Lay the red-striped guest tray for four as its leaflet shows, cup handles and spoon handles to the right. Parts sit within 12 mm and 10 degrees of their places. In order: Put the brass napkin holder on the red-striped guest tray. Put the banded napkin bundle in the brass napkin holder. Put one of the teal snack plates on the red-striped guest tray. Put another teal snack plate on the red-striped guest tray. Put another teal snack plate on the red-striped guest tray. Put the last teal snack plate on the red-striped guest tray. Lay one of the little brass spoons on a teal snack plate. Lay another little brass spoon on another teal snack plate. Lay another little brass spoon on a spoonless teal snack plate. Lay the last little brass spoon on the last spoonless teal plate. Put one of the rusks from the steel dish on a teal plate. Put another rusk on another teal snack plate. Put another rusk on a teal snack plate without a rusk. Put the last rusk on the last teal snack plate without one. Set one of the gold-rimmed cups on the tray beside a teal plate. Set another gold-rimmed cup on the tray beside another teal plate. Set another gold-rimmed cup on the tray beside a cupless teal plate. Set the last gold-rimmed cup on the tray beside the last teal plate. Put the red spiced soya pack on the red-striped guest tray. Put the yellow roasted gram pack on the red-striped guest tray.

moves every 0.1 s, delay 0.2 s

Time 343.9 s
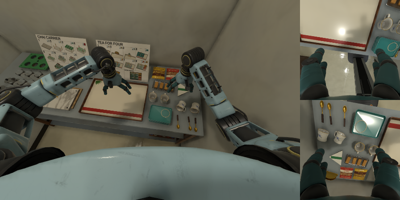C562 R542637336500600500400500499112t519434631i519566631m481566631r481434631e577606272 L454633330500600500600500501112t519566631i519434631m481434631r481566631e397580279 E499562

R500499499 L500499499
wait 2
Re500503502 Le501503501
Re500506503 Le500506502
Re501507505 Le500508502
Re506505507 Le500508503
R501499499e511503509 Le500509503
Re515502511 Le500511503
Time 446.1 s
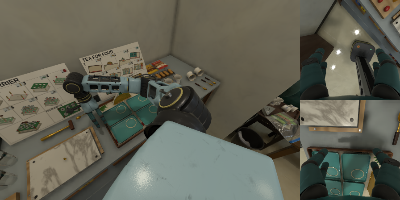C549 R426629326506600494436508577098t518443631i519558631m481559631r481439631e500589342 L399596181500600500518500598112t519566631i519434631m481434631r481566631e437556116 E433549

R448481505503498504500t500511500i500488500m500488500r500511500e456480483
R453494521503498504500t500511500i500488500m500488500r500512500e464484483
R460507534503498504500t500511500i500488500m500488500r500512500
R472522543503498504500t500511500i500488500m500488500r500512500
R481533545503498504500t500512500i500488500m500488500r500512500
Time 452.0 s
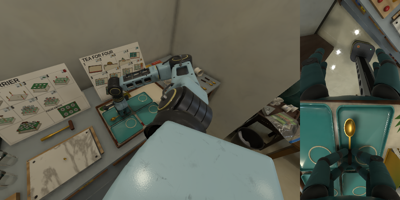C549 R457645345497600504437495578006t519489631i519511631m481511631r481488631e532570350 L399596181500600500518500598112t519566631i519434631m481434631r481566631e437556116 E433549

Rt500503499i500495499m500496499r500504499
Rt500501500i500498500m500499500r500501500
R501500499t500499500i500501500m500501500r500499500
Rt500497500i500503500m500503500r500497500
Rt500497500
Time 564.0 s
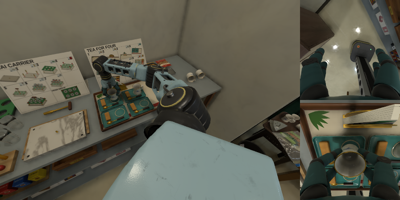C549 R436636377500600500589500546033t519476630i519525631m481525631r481475631e507579347 L399596181500600500518500598112t519566631i519434631m481434631r481566631e438555116 E433549

R501512501500498500500
R501515501
R501512500
hold
R502502499t500506499i499491498m499491498r499510498
R501500499t500502499i500497499m500497499r500503499
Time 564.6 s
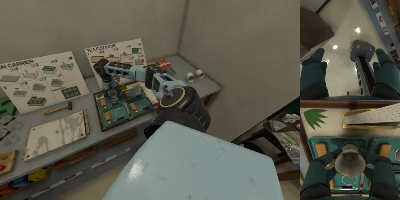C549 R436641377501600500588500547033t519476630i519525631m481525631r481475631e506581347 L399596181500600500518500598112t519566631i519434631m481434631r481566631e438555116 E433549

Rt500499500i500501500m500501500r500499500
Rt500497500i500503500m500503500r500497500
Rt500495500i500505500m500505500r500495500
Rt500485500i500514500m500514500r500486500
Rt500487500i500513500
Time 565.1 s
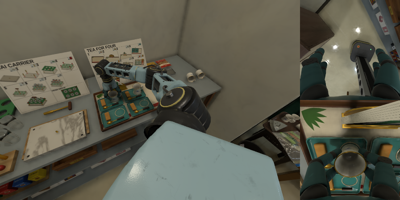C549 R436642377500600500588500547037t519474630i519527631m481528631r481473631e506581347 L399596181500600500518500598112t519566631i519434631m481434631r481566631e437555116 E433549

Rt500491500i500509500m500509500r500491500
Rm500503500
hold
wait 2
R501486500
R503472501
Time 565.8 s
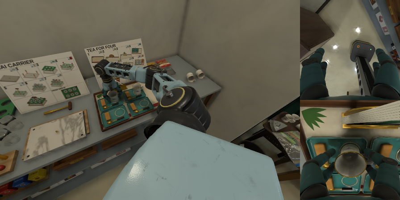C549 R436642377500600500588500547063t519460631i519539631m481540631r481461631e506581347 L399596181500600500518500598112t519566631i519434631m481434631r481566631e437555116 E433549

R513463504501501501500
R526465508503502502500t500496500i500505500m500504500r500495500
R544475515505504503500
R556484520507505504500i500504500m500504500r500496500
R564492522508506504500
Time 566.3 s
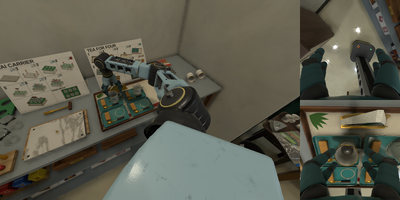C549 R440631379499600502589500546065t519459631i519540631m481540631r481460631e512577349 L399596181500600500518500598112t519566631i519434631m481434631r481566631e438555116 E433549

R565494522508506504500
R565496521508506503500
R565496521508506503500e543438487
R565497522508506503500e536442482
R566497522509506503500e530450479
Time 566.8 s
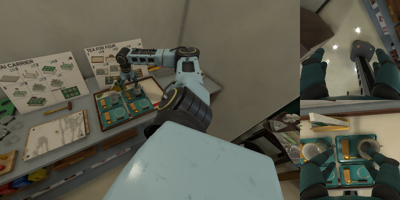C549 R465627389493599515592500539071t519456631i519544631m481544631r481456631e538559350 L399596181500600500518500598112t519566631i519434631m481434631r481566631e437556116 E433549

R566498522509506503500
R566498522509506503500
R565499522509506503500
R565499522509506502500
R565499522509506502500
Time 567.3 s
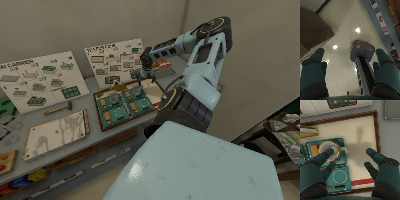C549 R494626400490595529595501530071t519456631i519544631m481544631r481456631e551537341 L399596181500600500518500598112t519566631i519434631m481434631r481566631e437556116 E433549

R565499522510506502500
R565500522510506501500
R565500522510506501500
R565500521510506501500
R565500522510506501500
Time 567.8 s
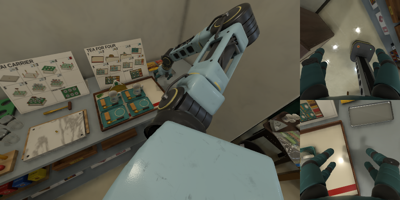C549 R522626410490590543598501522071t519456631i519544631m481544631r481456631e558530334 L399596181500600500518500598112t519566631i519434631m481434631r481566631e437556116 E433549

R564501522510506501500
R564502522510506501500
R565502522510506501500
R565503522510506500500
R563504522510506500500
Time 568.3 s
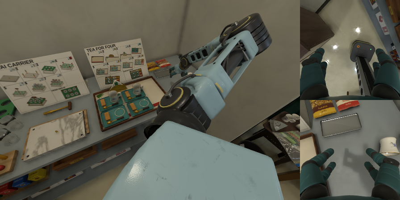C549 R551626421492582557599501513071t519456631i519544631m481544631r481456631e565535329 L399596181500600500518500598112t519566631i519434631m481434631r481566631e437556116 E433549

R560505521509506500500
R550507517508505500500
R538509513506504499500
R522506507504503499500
hold
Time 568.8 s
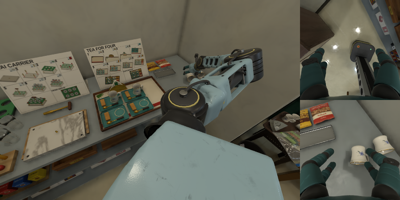C549 R578628431496573568600501505071t519456631i519544631m481544631r481456631e573554325 L399596181500600500518500598112t519566631i519434631m481434631r481566631e436556116 E433549

R502499501
hold
hold
R500506503
R499513507
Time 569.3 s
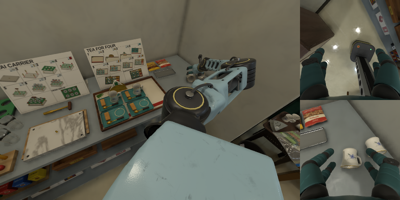C549 R584630433499571570600500502071t519456631i519544631m481544631r481456631e573560325 L399596181500600500518500598112t519566631i519434631m481434631r481566631e437556116 E433549

R499518508501499500500
R499520505
R500522501
R499522500500500500500
R500520499
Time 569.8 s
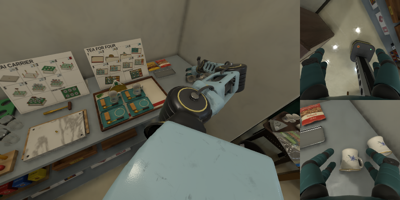C549 R583636435498571571600500503071t519456631i519544631m481544631r481456631e570567328 L399596181500600500518500598112t519566631i519434631m481434631r481566631e437556116 E433549

R500516499
R500510499
hold
hold
Rt500507500i500494500m500494500r500506500
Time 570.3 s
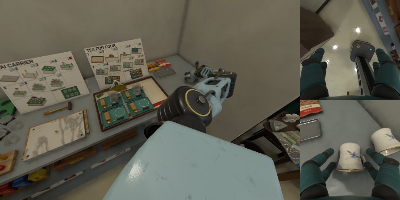C549 R583645435498571571600500503071t519456631i519544631m481544631r481456631e566574329 L399596181500600500518500598112t519566631i519434631m481434631r481566631e436556116 E433549

Rt500513500i500488500m500488500r500512500
Rt500513500i500488500m500488500r500512500
Rt500512500i500488500m500488500r500512500
Rt500512500i500488500m500488500r500499500
Rt500511500i500488500m500488500r500499500
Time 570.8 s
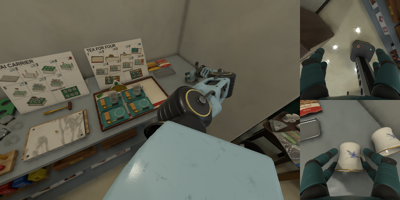C549 R583645436498571571600500503052t519467631i519535631m481536631r481464631e566574329 L399596181500600500518500598112t519566631i519434631m481434631r481566631e436556116 E433549

Rt500498500i500501500m500488500
Rm500487500
Rt500502499i500498499m500493499
Rt500509499i500489498m500494498r500510499
Rt500515497i500482495m500487495r500518497
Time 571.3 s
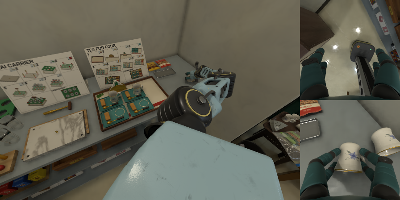C549 R583645436498570571600500503043t519471631i519530631m481529632r481463631e566574329 L399596181500600500518500598112t519566631i519434631m481434631r481566631e436556116 E433549

Rt500517495i500478493m500480493r500524495
Rt499515496r500521496
Ri500478493m500479493
hold
hold
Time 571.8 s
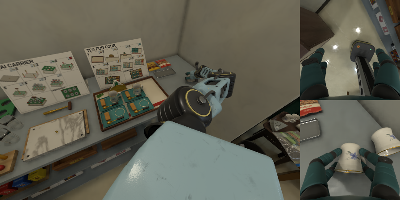C549 R583645436498570571600500503037t519475631i519528631m481529631r481467631e566574329 L399596181500600500518500598112t519566631i519434631m481434631r481566631e437556116 E433549

R499489498499500500500
R495479495497498500500
R482472488493495500500
R467473480490492499500i500491498m500479494
R454477472487490499500
R446482468485488498500
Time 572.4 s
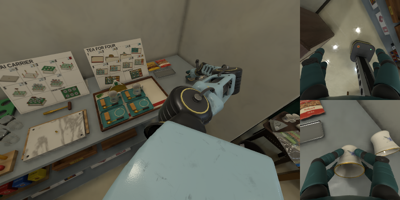C549 R581639434497573568600500505022t519479630i519517628m481528631r481470630e569567328 L399596181500600500518500598112t519566631i519434631m481434631r481566631e436556116 E433549

R443487465484488498500
R442490465484488498500
R442493465484488497500
R442494465485487497500
R442495464485487496500
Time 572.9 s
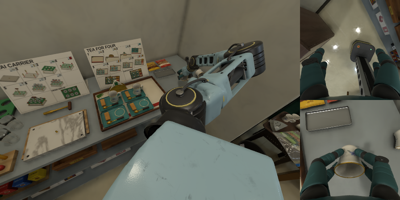C549 R559632420490586550598499521022t519479630i519518629m481528631r481469630e571547326 L399596181500600500518500598112t519566631i519434631m481434631r481566631e436556116 E433549

R441495464485487496500
R441496464485488495500
R441497465485488494500
R441497465485488493500
R441498465485488493500
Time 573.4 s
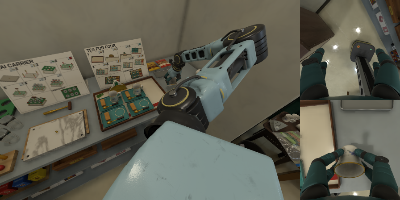C549 R533631404489596527592499539022t519479630i519518629m481528631r481469630e567539329 L399596181500600500518500598112t519566631i519434631m481434631r481566631e436556116 E433549

R441498465486488493500
R441499465486488493500
R441499465487488492500
R441499464487488491500t500508498i500493498m500480494r500517496
R442500464487488491500
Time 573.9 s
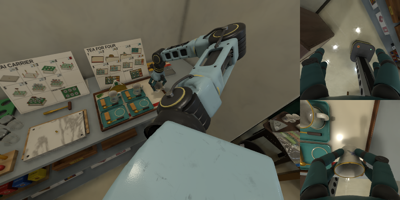C549 R508630388498600505583499555022t519479630i519518629m481528631r481469630e558541338 L399596181500600500518500598112t519566631i519434631m481434631r481566631e437556116 E433549

R442501464488488491500
R442502465488488490500
R442502465489488489500
R442503464489488489500
R442505464490488489500e431539505
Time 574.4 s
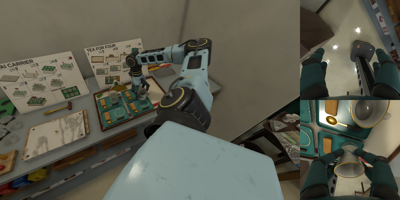C549 R482631372514598486572500570022t519480630i519518629m481528631r481470630e541556349 L399596181500600500518500598112t519566631i519434631m481434631r481566631e437556116 E433549

R443506464491488489500e427533498
R446508466492489489500e426527491
R456511471493491490500e435521487
R467512478495493492500
R482509487498495496500
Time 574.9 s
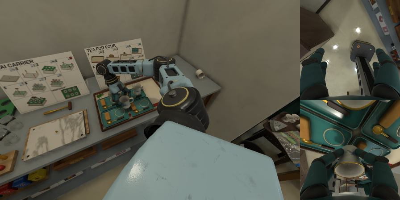C549 R457633356534591475558500582022t519480630i519518629m481528631r481470630e512573350 L399596181500600500518500598112t519566631i519434631m481434631r481566631e437555116 E433549

R493504494
R499501498500499500500
hold
hold
hold
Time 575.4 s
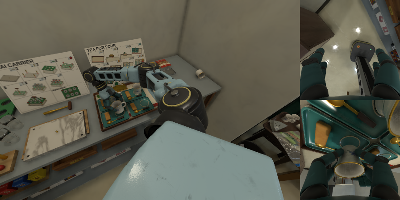C549 R448637351543587474552500585022t519480630i519518629m481528631r481470630e498577346 L399596181500600500518500598112t519566631i519434631m481434631r481566631e438555116 E433549

R501499500502500504500
R502500500505499508500
R503500500507498512500
R503500500508497514500
R503500499507497513500
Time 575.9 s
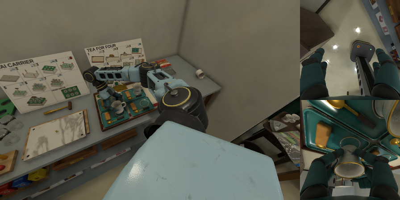C549 R448637351540589476552500586022t519480630i519518629m481528631r481470630e501576347 L399596181500600500518500598112t519566631i519434631m481434631r481566631e438555116 E433549

R502499499506498510500
R501499499503499506500
hold
hold
hold
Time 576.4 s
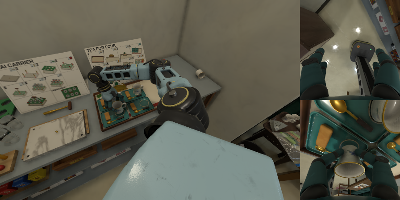C549 R448637351524596487548500588022t519480630i519518629m481528631r481470630e510574350 L399596181500600500518500598112t519566631i519434631m481434631r481566631e437555116 E433549

R501506500
R501511499500499500500
R501513499
R501511499
hold
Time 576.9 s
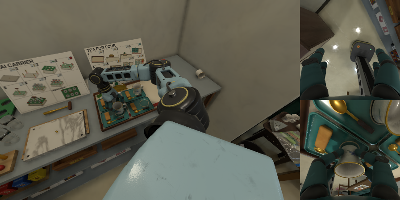C549 R448640351524596487548500588022t519480630i519518629m481528631r481470630e511575350 L399596181500600500518500598112t519566631i519434631m481434631r481566631e437555116 E433549

R501503500501500500500t500506498i499495499m499485496r499513497
Rt500502499i500498499m500495499r500505499
Rt500499500i500501500m500501500r500499500
Rt500497500i500503500m500503500r500497500
Rt500495500i500505500m500505500r500495500
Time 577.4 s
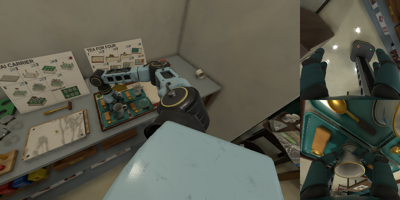C549 R448642351524596488548499588024t519479630i519519629m481529631r481469630e510576349 L399596181500600500518500598112t519566631i519434631m481434631r481566631e437555116 E433549

Rt500479500i500523501m500517500r500483500
Rt500480501i500522501m500515500
Rt500486500i500517501m500508500r500492500
Rt499496500r500502500
hold
hold
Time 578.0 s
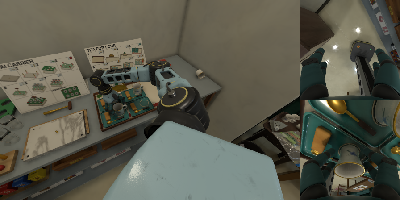C549 R448642351524596488548499588065t519458631i519539631m481543631r481454631e510576349 L399596181500600500518500598112t519566631i519434631m481434631r481566631e437555116 E433549

hold
R498488501
R495476502
R495464505
R500460507t500498500i500502500m500501500r500498500
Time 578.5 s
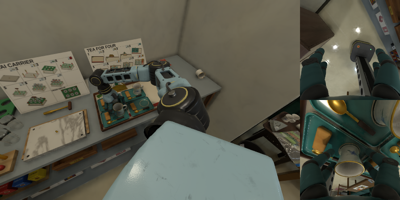C549 R448640351524596488548499588068t518458631i519542631m481543631r481458631e510576349 L399596181500600500518500598112t519566631i519434631m481434631r481566631e437555116 E433549

R517466513
R536477518i500502500
R551488522m500501500
R556494524
R557498525
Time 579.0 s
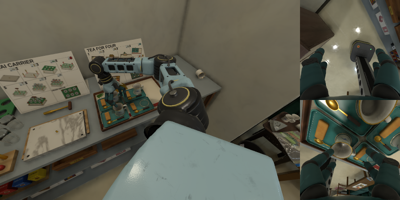C549 R454627357524596488548499588071t518456631i519543631m481543631r481456631e515570351 L399596181500600500518500598112t519566631i519434631m481434631r481566631e438555116 E433549

R556500524
R554502523
R551505522500500500500
R541509517
R530511513
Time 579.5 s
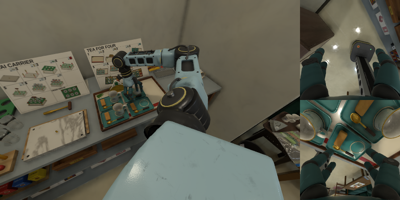C549 R478626367524596488548500588071t518456631i519544631m481544631r481456631e535560350 L399596181500600500518500598112t519566631i519434631m481434631r481566631e437556116 E433549

R517508507
hold
hold
hold
hold
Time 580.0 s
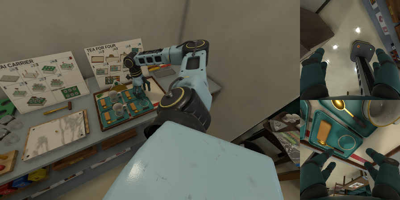C549 R488630372524596488548500588071t518456631i519544631m481544631r481456631e542555348 L399596181500600500518500598112t519566631i519434631m481434631r481566631e437556116 E433549

hold
B499496500
B497485500
B494471500
B491459499
B489451499
B489449499
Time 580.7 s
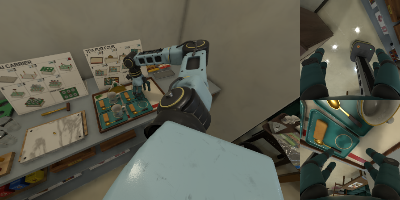C548 R489629373524596488547499588071t518456631i519544631m481544631r481456631e544555350 L400597182501600501518499598112t519566631i519434631m481434631r481566631e439556118 E433549

B490453499
B492463499
B495477500
hold
hold
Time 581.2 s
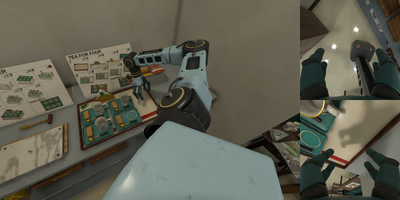C549 R488630371523596487548500588071t518456631i519544631m481544631r481456631e541555347 L399595180500600500518500598112t519566631i519434631m481434631r481566631e436555114 E433549

hold
hold
hold
hold
hold
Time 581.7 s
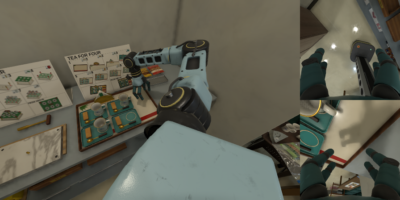C548 R488629372524596488547499588071t518456631i519544631m481544631r481456631e543555349 L399596181500600500518499598112t519566631i519434631m481434631r481566631e438556117 E433549

hold
R512494504502503503500
R526491510504507506500
R544490518506511509500
R555491522507514511500
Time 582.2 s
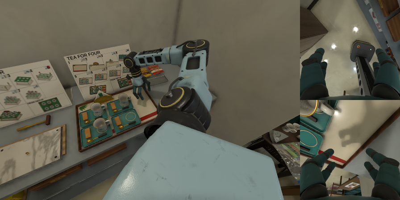C549 R489629372523597488548499588071t518456631i519544631m481544631r481456631e543554348 L399596181500600500518500598112t519566631i519434631m481434631r481566631e437556116 E433549

R562493525509516512500
R563494526510516512500
R564496527511516512500
R564497527511516511500e529488469
R564498527512516510500
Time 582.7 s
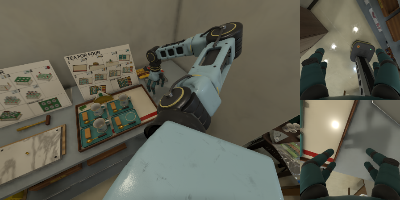C549 R511626383505600496565499576071t518456631i519544631m481544631r481456631e558539337 L399596181500600500518500598112t519566631i519434631m481434631r481566631e437556116 E433549

R564499526512516510500
R563499526513516509500
R563500526513516508500
R563500526514516507500
R563501526514516507500
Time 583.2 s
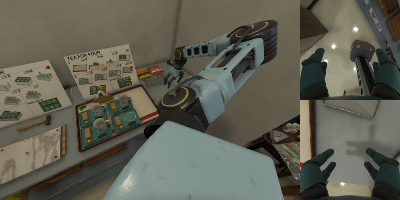C549 R539626396490598515582500557071t518456631i519544631m481544631r481456631e570536324 L399596181500600500518500598112t519566631i519434631m481434631r481566631e437556116 E433549

R563502526515516506500
R562503526515516506500
R560505525515516504500
R557506524515516503500
R548508520513513502500
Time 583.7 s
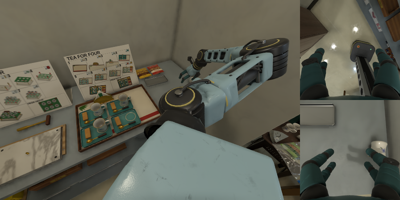C549 R567626408485591538594501535071t518456631i519544631m481544631r481456631e576545318 L399596181500600500518500598112t519566631i519434631m481434631r481566631e437556116 E433549

R536509515510510502500
R521507509507506500500
hold
hold
R499499500500501500500
